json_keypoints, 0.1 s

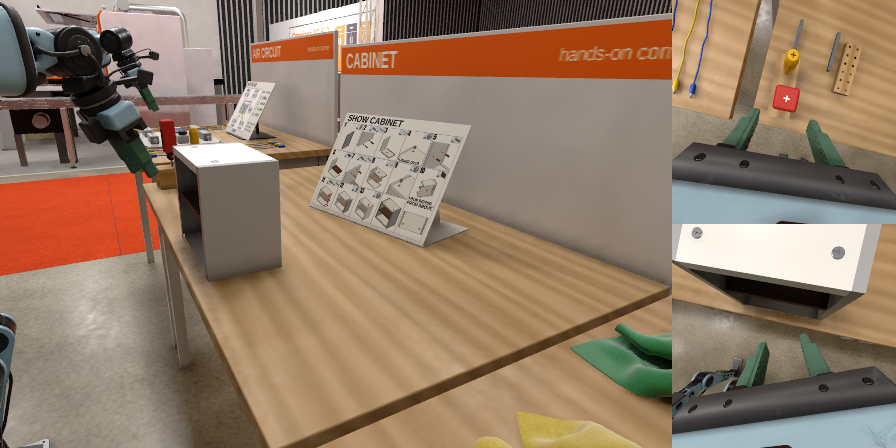R 446 -389 975, 38 18 -90, 42 -91 0, 44. L 553 323 1031, 37 2 -93, 5 -100 0, 66. Base. Camera 389 -1227 1139, 45 83 -33, 88 -47 1
{"right": {"points": [400.3, -411.5, 1083.6, 433.0, -360.6, 975.2, 459.9, -418.4, 974.9]}, "left": {"points": [508.2, 321.0, 1141.9, 554.9, 280.5, 1030.5, 550.7, 366.4, 1030.7]}, "base": [0.0, 0.0, 0.000]}

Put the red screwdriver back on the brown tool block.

{"done": true}
